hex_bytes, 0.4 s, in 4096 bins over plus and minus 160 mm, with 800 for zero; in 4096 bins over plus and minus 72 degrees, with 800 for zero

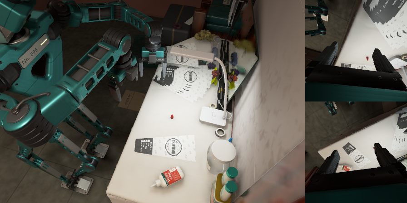R -97 569 517, 0 99 10, 51 -9 86, 94. L -2 714 732, -1 97 -26, 100 0 -3, 94. Camera 1588, 0 78 62, 100 0 0

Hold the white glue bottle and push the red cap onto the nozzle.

59F6919026CA877B420836E486195F800800800498
